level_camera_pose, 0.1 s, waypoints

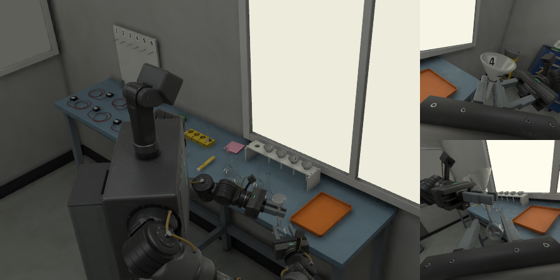R 163 1280 1398, -15 5 99, 99 0 15, 45. L 166 1241 1443, 92 22 -31, -32 0 -95, 13. Camera 1444, -4 54 84, 100 7 0
R541820600485505599599500515045 L542810611592522469468500405013

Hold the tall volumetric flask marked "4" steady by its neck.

R540820608484505599599500516045 L542810611593522470469500405009
